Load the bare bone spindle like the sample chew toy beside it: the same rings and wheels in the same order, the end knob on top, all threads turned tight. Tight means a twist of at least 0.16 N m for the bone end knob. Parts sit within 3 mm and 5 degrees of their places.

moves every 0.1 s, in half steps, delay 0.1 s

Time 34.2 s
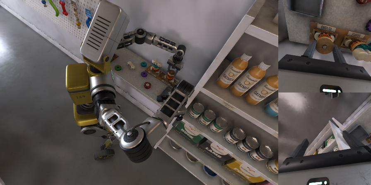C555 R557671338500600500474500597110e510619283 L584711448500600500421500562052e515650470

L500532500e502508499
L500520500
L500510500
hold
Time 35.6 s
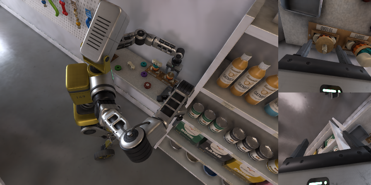C555 R557671338500600500474500597110e510619283 L584715448500600500421500562076e515652470

L490412509500506500500
L465432526500516500500
L441462545500528500500e452466571
L427486557500534500500e440474582
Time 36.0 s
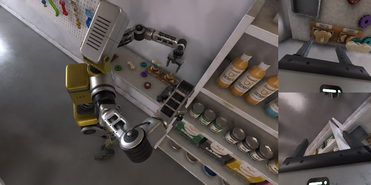C555 R557671338500600500474500597110e510619283 L580699451500600500425500566076e512644475

L425496558498536501500
L424502556499536503500
L425502558501536502500
L425500558501536502500
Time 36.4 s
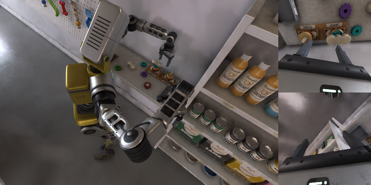C555 R557671338500600500474500597110e510619283 L564697463500600500445500584076e498641492

L427500557500536500500
L426500555498536501500e424508549
L424502556499536503500e423508543
L424506556501536502500
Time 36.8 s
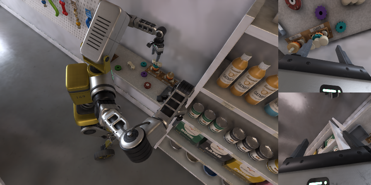C555 R557671338500600500474500597110e510619283 L548697476501600500470500596076e481643505

L430516554501534502500
L451548538500524500500
L475582520500514500500
L491600508
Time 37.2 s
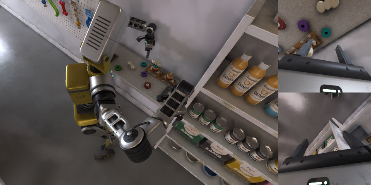C555 R557671338500600500474500597110e510619283 L533703487501600500494500600076e466648512

L497598502e508526502
L499576498e507516500
L500550500e511508498
L500526500e504506499
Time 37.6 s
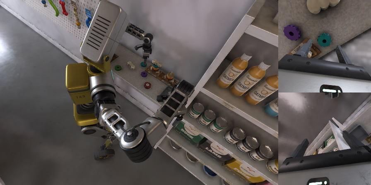C555 R557671338500600500474500597110e510619283 L532723488500600500497500600076e466654513

hold
hold
hold
L501512502
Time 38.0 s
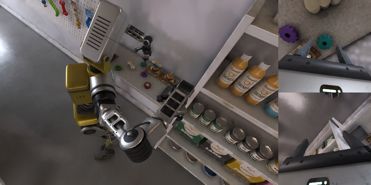C555 R557671338500600500474500597110e510619283 L532726488500600500496500600076e466655513

L501526502
L500530500
L502526499
L500516500
